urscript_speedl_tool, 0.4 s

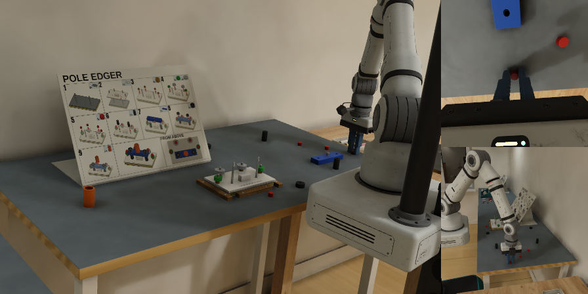R 493 599 1818, 0 100 0, -63 0 78, 14. Base. Camera 614, 3 33 95, 100 -8 0

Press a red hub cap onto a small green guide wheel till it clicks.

speedl(in_tool([0.006, 0.000, -0.023, 0.00, 0.00, 0.00]), a=5)
rq_move(255)
set_base([0.000, 0.000, 0.000])
